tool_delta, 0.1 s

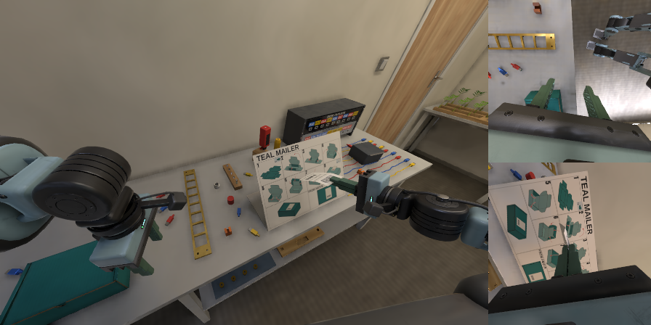R 278 361 347, -51 34 79, -18 -94 29, 0. L -191 357 141, 0 100 0, 13 0 -99, 56. Base. Camera 1385, 0 64 77, 100 0 0

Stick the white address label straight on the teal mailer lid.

R500500499500500500499 L501500500 B479533513
